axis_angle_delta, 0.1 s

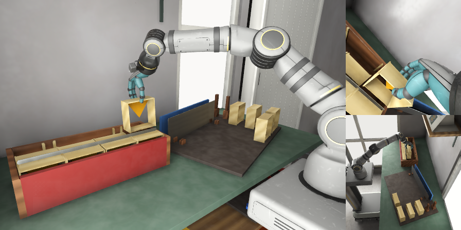R 614 235 241, 1 -6 -100, 100 -1 1, 38, tips 13 14 104, 20 65 105, 6 65 106. Base. Camera -74 631 428, 74 -60 -30, -62 -78 2

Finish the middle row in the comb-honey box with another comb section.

position: -0.1 0.2 -1.3; rotation: -0.22 -0.93 0.31 1.3; gripper: 2.3; thumb: 0.0 0.7 -0.1; index: 0.0 -0.3 0.0; middle: 0.0 -0.3 -0.1
base: 0.0 0.0 0.0
